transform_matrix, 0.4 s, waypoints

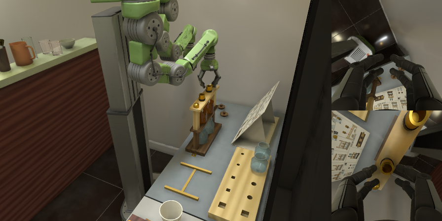R 311 176 293, 0 0 -100, -98 -22 0, 42, tips 19 -29 147, 18 29 147, -18 27 146, -18 -27 146. L 167 522 247, 0 0 -100, 70 72 0, 14, tips 18 15 147, 18 -15 147, -18 -15 146, -18 15 146. Base. Camera 355 -1089 878, -20 84 -51, 98 20 -6
right matrix: 0.221 -0.975 0.003 0.311 -0.975 -0.221 0.001 0.176 0.000 -0.003 -1.000 0.293; gripper: 0.042; thumb: 0.019 -0.029 0.147; index: 0.018 0.029 0.147; middle: -0.018 0.027 0.146; ring: -0.018 -0.027 0.146
left matrix: -0.717 0.697 0.000 0.167 0.697 0.717 -0.003 0.522 -0.003 -0.002 -1.000 0.247; gripper: 0.014; thumb: 0.018 0.015 0.147; index: 0.018 -0.015 0.147; middle: -0.018 -0.015 0.146; ring: -0.018 0.015 0.146
base: 0.000 0.000 0.000

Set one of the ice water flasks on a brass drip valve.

right matrix: 0.154 -0.988 0.002 0.324 -0.988 -0.154 0.001 0.159 -0.001 -0.002 -1.000 0.323; gripper: 0.061; thumb: 0.019 -0.038 0.146; index: 0.018 0.038 0.147; middle: -0.018 0.038 0.147; ring: -0.018 -0.039 0.147
left ring: -0.018 0.015 0.147
